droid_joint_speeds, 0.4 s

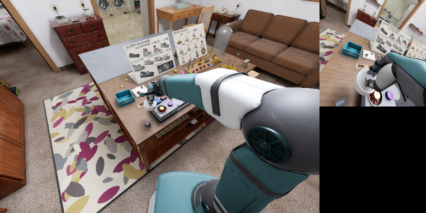R joints -32 4 120 17 19, 470 290 158, -6 20 -98, 96 29 1, 15, tips 14 28 124, 23 58 125, 6 59 126. Torso joints 485. Base. Head 7 50. Camera 16 182 653, 64 8 -76, 12 -99 0

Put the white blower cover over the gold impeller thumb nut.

[0.27, -0.04, 0.18, -0.15, -0.01, 1.00, 0.000, 0.000, 0.000, 0.000, 0.000, 0.000, 0.000, 0.000, 0.000, 0.000, 0.000, 0.000, 0.000, 0.00, 0.00]
